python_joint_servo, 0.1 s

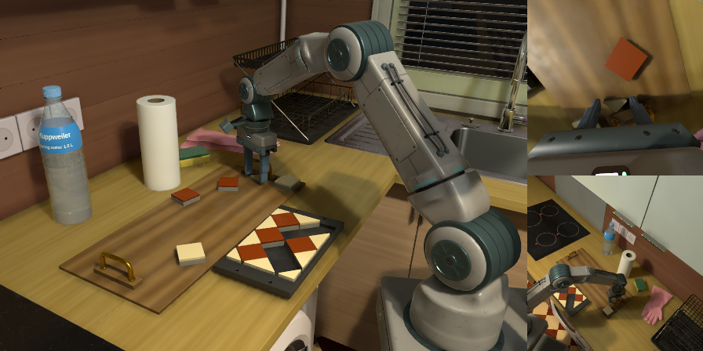R joints 45 41 -3 80 3 60 -94, 465 -438 35, 0 1 -100, 71 -71 -1, 52. Torso joints 488. Base. Camera 320 667 559, 10 -90 -43, -99 -12 2
arm.servo_j([0.787, 0.709, -0.060, 1.390, 0.046, 1.050, -1.641])
arm.gripper.move(0.052)
torso.move(0.488)
base.move(0.000, 0.000, 0.000)

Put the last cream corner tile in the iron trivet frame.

arm.servo_j([0.788, 0.712, -0.057, 1.395, 0.044, 1.040, -1.647])
